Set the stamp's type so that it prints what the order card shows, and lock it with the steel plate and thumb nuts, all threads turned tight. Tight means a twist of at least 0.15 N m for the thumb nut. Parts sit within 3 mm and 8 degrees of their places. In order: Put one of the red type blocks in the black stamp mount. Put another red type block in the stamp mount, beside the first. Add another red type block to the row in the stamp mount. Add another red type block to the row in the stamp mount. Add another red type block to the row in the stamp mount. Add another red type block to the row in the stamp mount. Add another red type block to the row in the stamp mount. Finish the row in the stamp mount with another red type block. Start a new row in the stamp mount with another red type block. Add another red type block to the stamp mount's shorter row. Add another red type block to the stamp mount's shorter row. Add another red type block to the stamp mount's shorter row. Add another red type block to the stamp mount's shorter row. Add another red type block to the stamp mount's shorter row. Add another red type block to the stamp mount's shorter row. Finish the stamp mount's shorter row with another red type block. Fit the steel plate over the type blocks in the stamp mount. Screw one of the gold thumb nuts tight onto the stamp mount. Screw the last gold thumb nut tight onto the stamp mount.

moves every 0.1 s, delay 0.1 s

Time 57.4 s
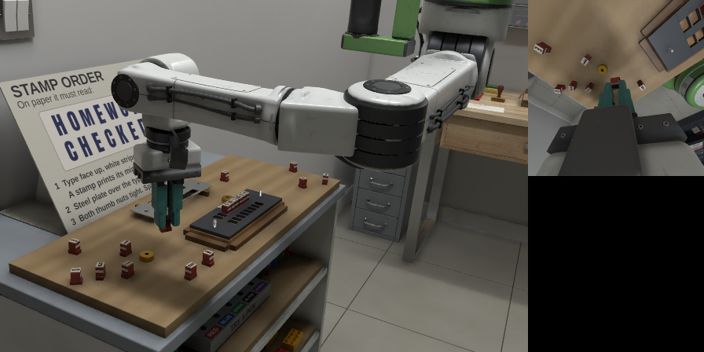C520 R467600453500600500590500544013e537541409

R527500550500543500500e491498505
R527500550500543500500
R526501549500541499500e485509510
R521503539501533499500e487509509
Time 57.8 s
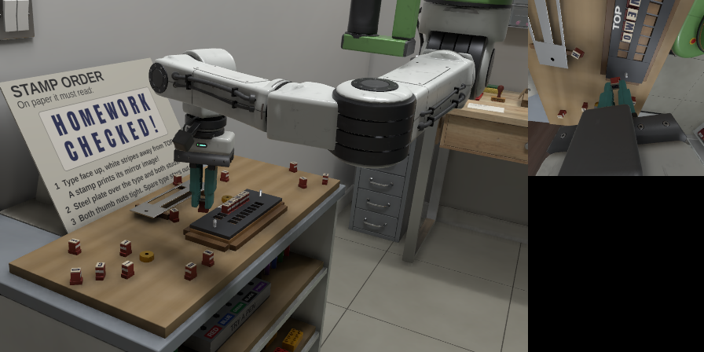C520 R480600476500600499597500474013e532542412

R515504527501523500500e490506508
R508502513500512500500
hold
R500500500
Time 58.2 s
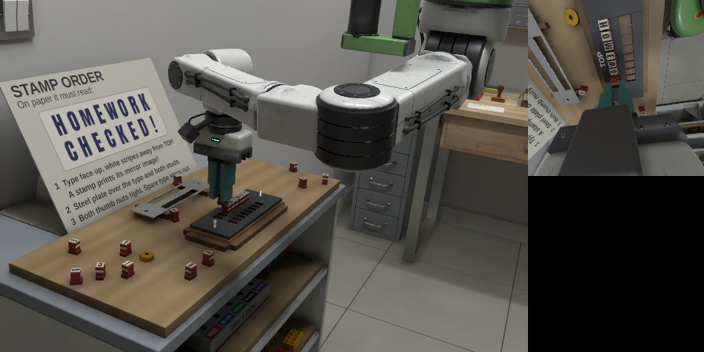C520 R485601483500600500589500454013e530544414

hold
R500501500
R499505500
R499510500
R500512500
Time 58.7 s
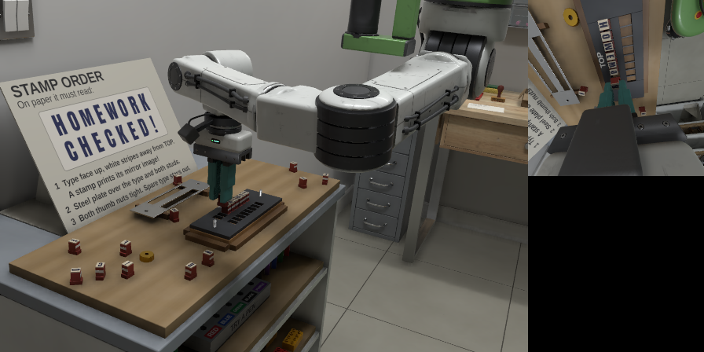C520 R484603484500600500589500454013e530545415

R500511500
R500509500
R500508500
hold
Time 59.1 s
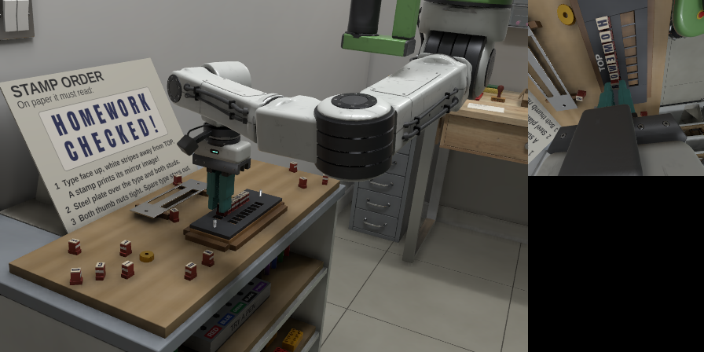C520 R484607484500600500589500454013e530548415

hold
R500500500
hold
R500500500500500500510
R500500500500500500508
hold
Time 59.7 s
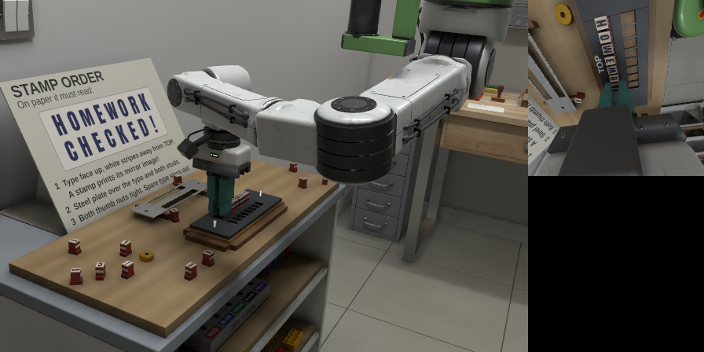C520 R484608484500600500589500454013e530548415

hold
R500498500
R500491500
R501484502
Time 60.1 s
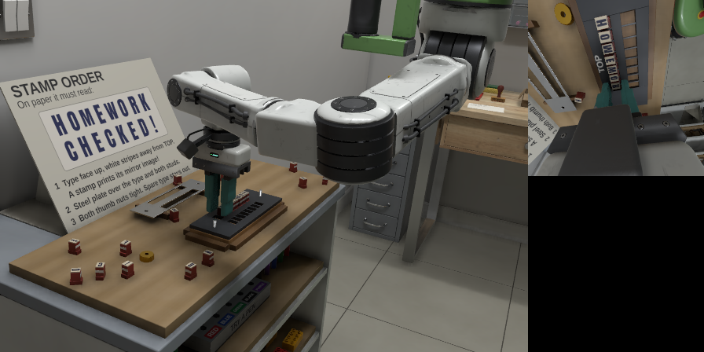C520 R484608484500600500589500454021e530548415

R507488509500501500500
R514495519500503500500
R523499533500506500500e484500512
R530500544500508500500e477499517
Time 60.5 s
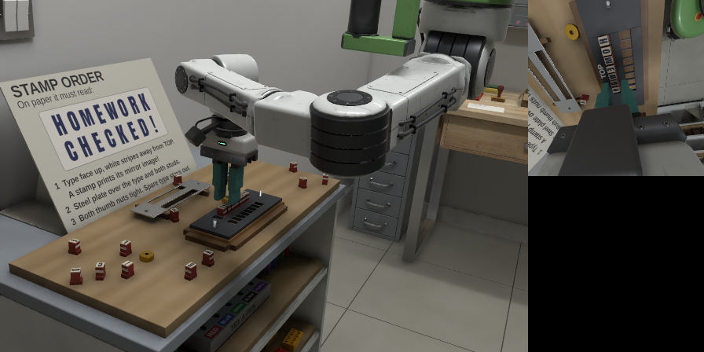C520 R490604491500600500587500450021e526546417

R533500548500509500500
R534500549500509500500
R534500549500508500500
R534500549500508499500
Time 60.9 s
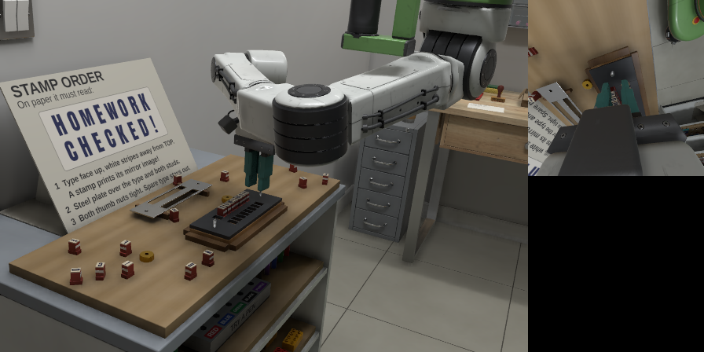C520 R505604512499600500580500439021e514548430

R533500549501509499500
R533500550501509500500e466503552
R533499549500509500500
R532500547500508500500
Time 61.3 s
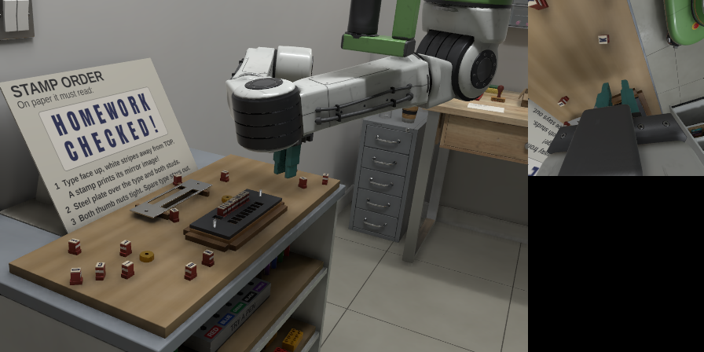C520 R520604533499600500571500430021e500550453

R527504537500507499500
R520507525500505499500
R511505512
hold
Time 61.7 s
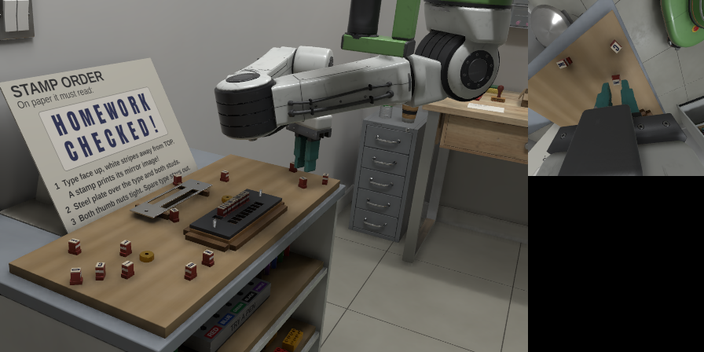C520 R528606544500600499566499425021e495552468

hold
hold
R500508501501502500500
R500515501501504500500
R501516500
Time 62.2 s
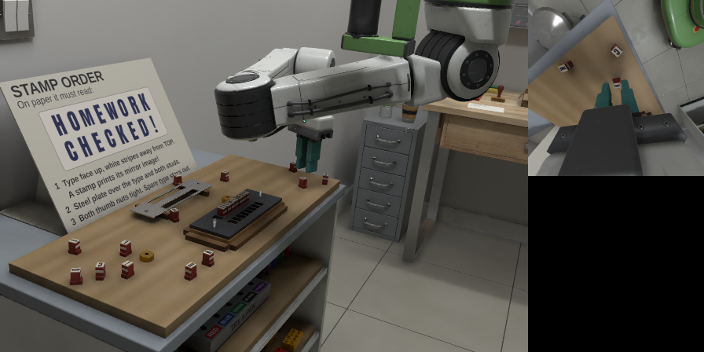C520 R529607544500600500565500424021e495554469

R500513499
R500507500
hold
hold
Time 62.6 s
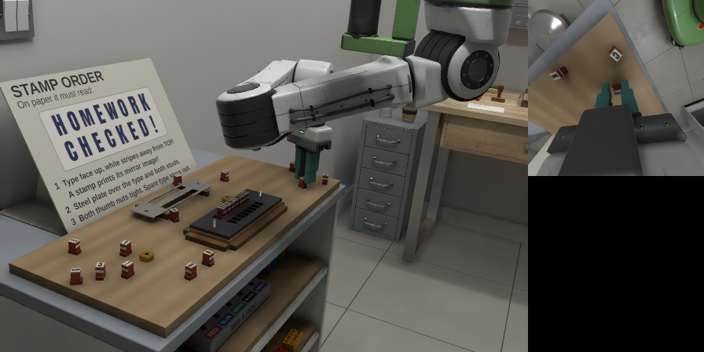C520 R529612544500600500563500422021e496557468

R501500500500500500479
hold
hold
hold
hold
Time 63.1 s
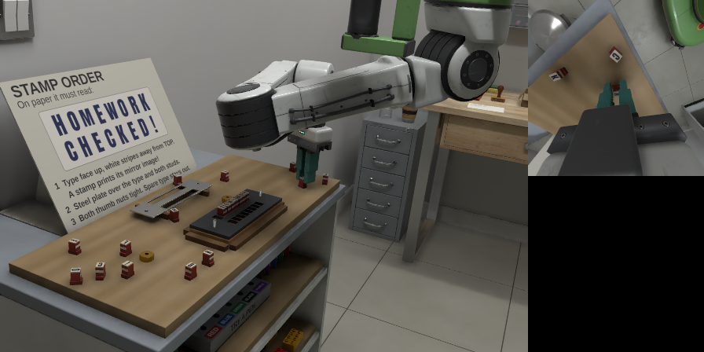C520 R529613544500600500563500422013e496557468

hold
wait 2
R500488500
R499476499500499501500
R495472494499491501500
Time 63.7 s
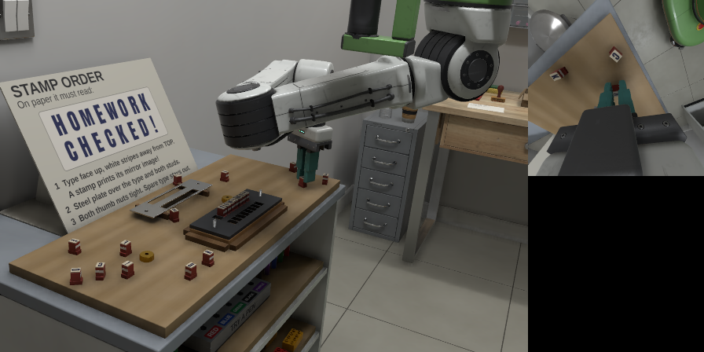C520 R529611544500600500563500422013e496556468

R490475489499481500500e500485487
R484483481500468499500
R480490474500457500500
R479496469500452500500e517501459
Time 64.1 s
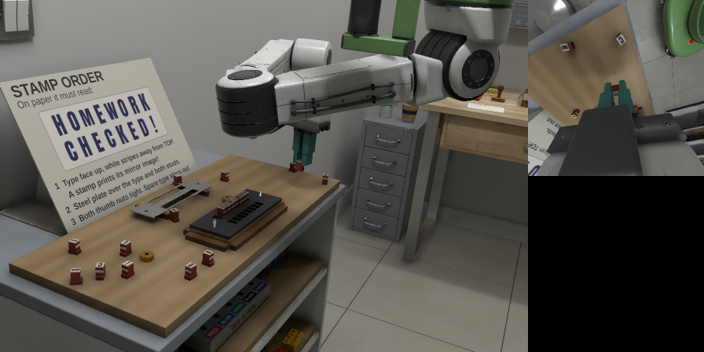C520 R524600538500600500586500449013e498551458

R480499468500452500500e517487459
R481500468500452500500e518486462
R481500469500452500500e521498464
R480500469500452500500e523504467
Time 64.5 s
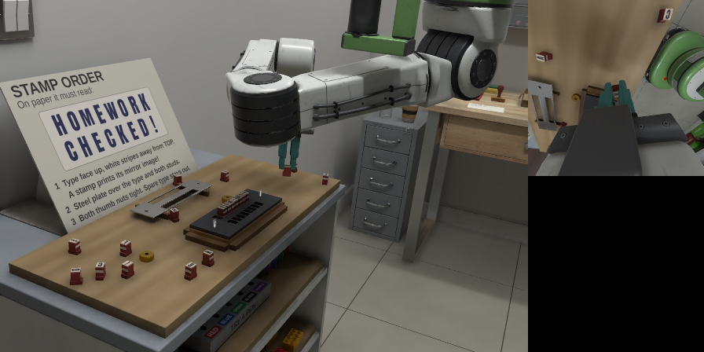C520 R516600527500600500600500510013e503548445

R480499469500452500500e523504471
R480499469500452500500e523504474
R479500469500452500500
R479500469500452500500
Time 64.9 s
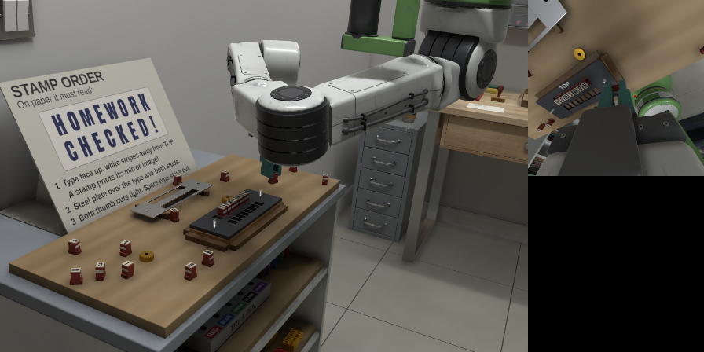C520 R507600514500600500569500573013e513550431

R479500470500452500500
R479499470499451500500e518493481
R479500469499451500500e516483482
R479500469500452500500e517490484
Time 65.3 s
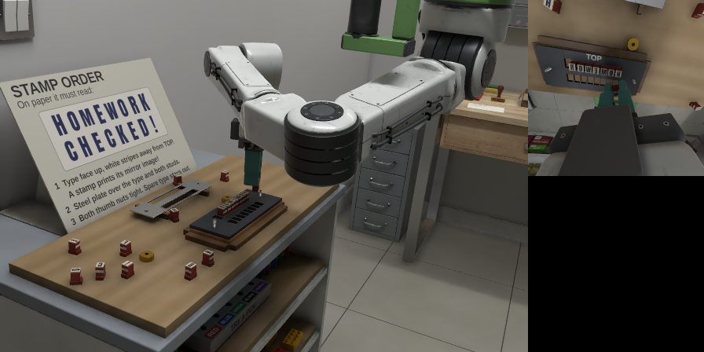C520 R496600499500600500495500600013e523549420

R480500470501452500500e518501486
R480499470500452500500e515504490
R480499470500454500500e513503492
R484502476500463500500
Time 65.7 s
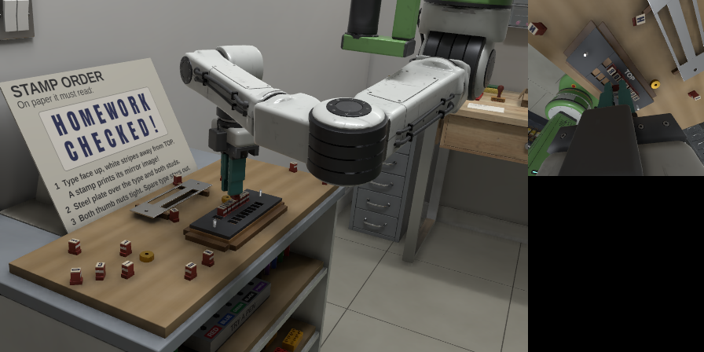C520 R487600486500600500431500572013e530550415

R489505484500474501500
R494503492499486501500
hold
hold
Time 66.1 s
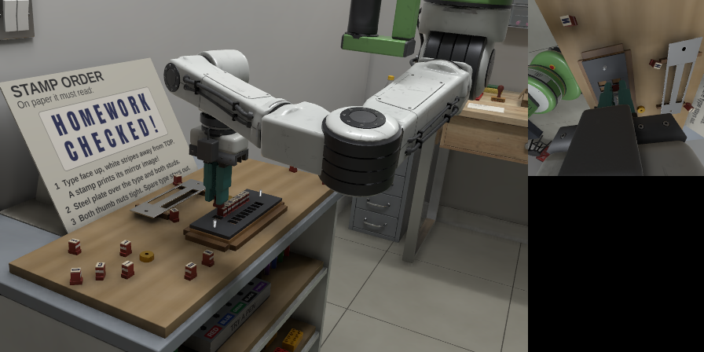C520 R483601480500600500411500545013e532551414

hold
R501506501
R501512501
R500514500
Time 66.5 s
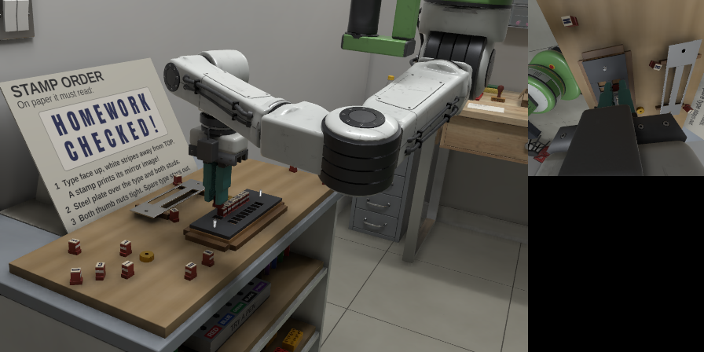C520 R483603480500600500411500546013e532553415

R500512500
R500509500
R500507500
hold
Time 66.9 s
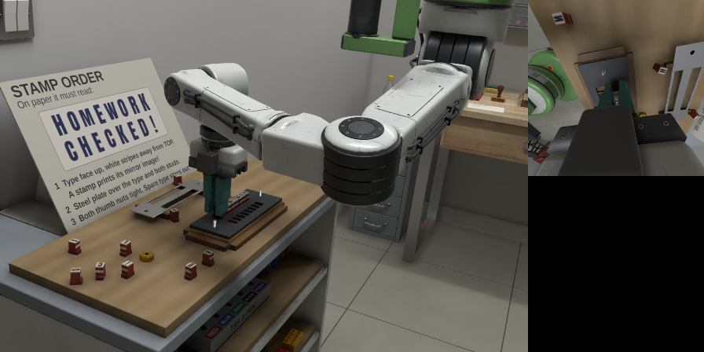C520 R483607480500600500411500546013e533555415

R500502500
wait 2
R500500500500500500510
R500500500500500500508
hold
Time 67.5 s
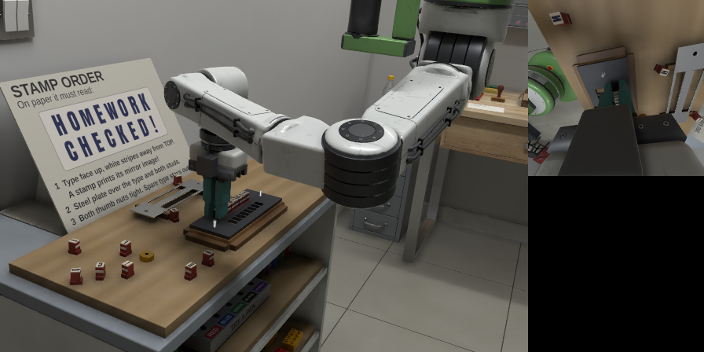C520 R483608480500600500411500546013e533556415

hold
R500498500
R500490500
R499484499500501500500e498488498
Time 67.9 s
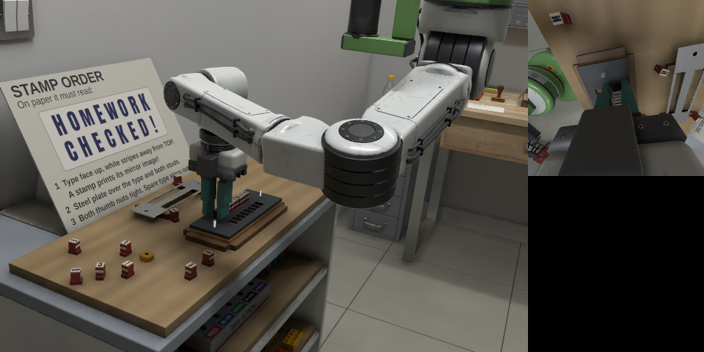C520 R483608480500600500411500546021e533555415

R493488492500506500500
R485495482500511500500
R474499470500519500500
R465499460500525500500
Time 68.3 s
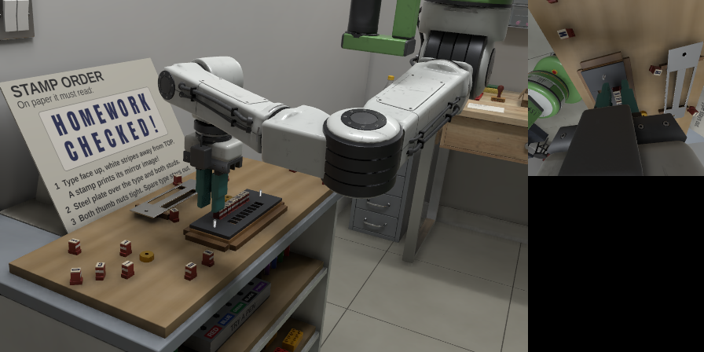C520 R478604475500600500417500556021e533551414

R461500455500528500500e499488498
R461500455500529500500e494487501
R461500455500529500500e492489503
R461500455500529501500e488490506
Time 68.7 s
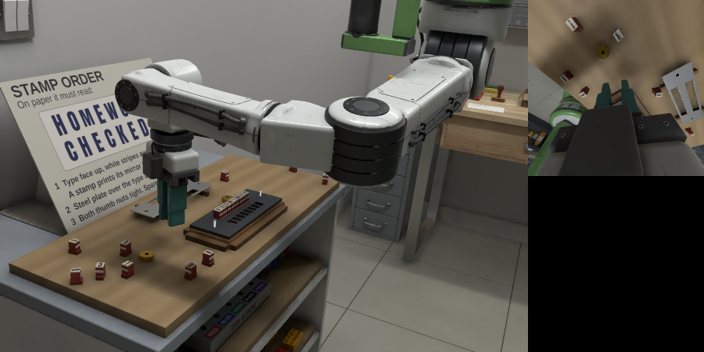C520 R461604457501600500447500585021e531546414

R461499455500529501500e486494509
R462500456499527501500e482499513
R470504465499522501500e482506514
R479507477499516501500e487504511
